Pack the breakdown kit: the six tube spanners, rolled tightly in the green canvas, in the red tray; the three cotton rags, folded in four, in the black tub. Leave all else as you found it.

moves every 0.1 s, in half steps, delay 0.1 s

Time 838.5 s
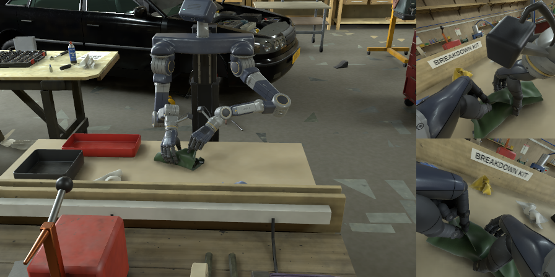C525 R463733673527595484468493406059t513500624i521573625m504575626r487574622l472577610e434723772 L478722672456589496547527584000t514460625i517449626m506455563r490457556l478458551e588685722

hold
hold
hold
hold
hold
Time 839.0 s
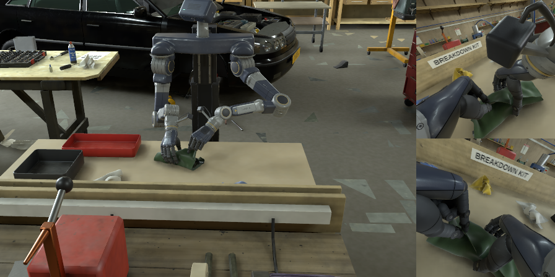C525 R463733673527595484468493406059t513500624i521573625m504575626r487574622l472577610e434723772 L478722672456589496547527584000t514460625i517449626m506455563r490457556l478458551e588685722

hold
hold
hold
hold
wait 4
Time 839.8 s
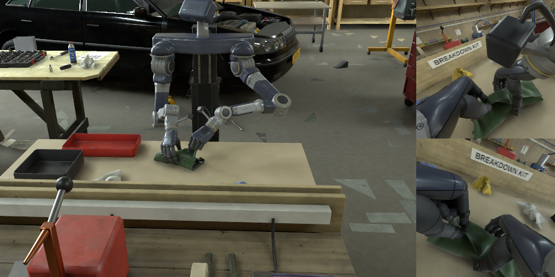C525 R463733673527595484468493406059t513500624i521573625m504575626r487574622l472577610e434723772 L478722672456589496547527584000t514460625i517449626m506455563r490457556l478458551e588685722

hold
hold
hold
hold
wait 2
